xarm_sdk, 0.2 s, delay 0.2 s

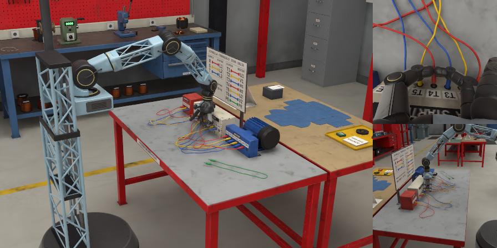R 835 24 47, -11 -2 -99, -1 100 -2, 0, tips 0 -13 157, 30 123 158, 0 8 160, -30 125 157. Camera -655 -2411 1222, 45 81 -38, 87 -49 0
arm.set_servo_cartesian([835.0, 24.5, 46.8, -179.1, -6.1, -179.3])
arm.set_gripper_position(0)
arm.move_thumb(0.0, -13.0, 157.4)
arm.move_index(30.3, 123.3, 158.3)
arm.move_middle(0.0, 7.7, 160.2)
arm.move_ring(-30.3, 125.1, 156.6)

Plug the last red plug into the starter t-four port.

arm.set_servo_cartesian([841.0, 29.0, 48.6, -178.5, 4.0, -177.3])
arm.move_thumb(0.0, -5.9, 153.2)
arm.move_index(30.3, 126.1, 155.5)
arm.move_middle(0.0, 1.7, 157.2)
arm.move_ring(-30.3, 127.5, 154.2)
